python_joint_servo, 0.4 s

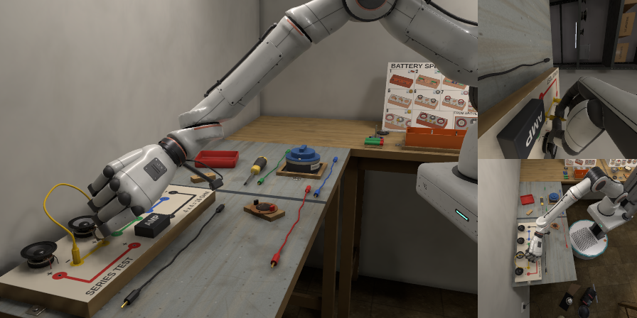R joints 4 51 82 -68 -44 6, 884 82 857, 76 -5 -64, 13 99 8, 0, tips 24 52 155, 26 79 158, 9 64 91, -14 60 81, -31 59 73. Torso joints 504. Base. Camera 641 865 1232, -4 -96 -29, -100 4 -2
arm.servo_j([0.065, 0.889, 1.439, -1.195, -0.761, 0.100])
arm.gripper.move(0.000)
arm.move_thumb(0.024, 0.052, 0.155)
arm.move_index(0.026, 0.079, 0.158)
arm.move_middle(0.009, 0.064, 0.091)
arm.move_ring(-0.014, 0.060, 0.081)
arm.move_little(-0.031, 0.059, 0.073)
torso.move(0.504)
base.move(0.000, 0.000, 0.000)

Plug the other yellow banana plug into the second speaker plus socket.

arm.servo_j([0.063, 0.910, 1.437, -1.170, -0.764, 0.071])
arm.move_thumb(0.029, 0.083, 0.137)
arm.move_index(0.032, 0.049, 0.136)
arm.move_middle(0.009, 0.063, 0.090)
arm.move_ring(-0.015, 0.061, 0.080)
arm.move_little(-0.031, 0.059, 0.072)
